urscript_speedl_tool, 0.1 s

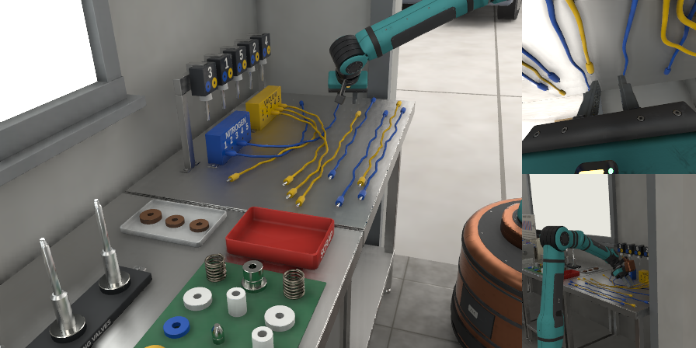R 240 484 1489, 10 76 64, -99 -1 17, 30. Camera 1349, -2 44 90, 100 6 0

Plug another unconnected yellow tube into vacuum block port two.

speedl(in_tool([0.001, -0.061, 0.020, 0.26, 0.03, 0.34]), a=5)
rq_move(185)
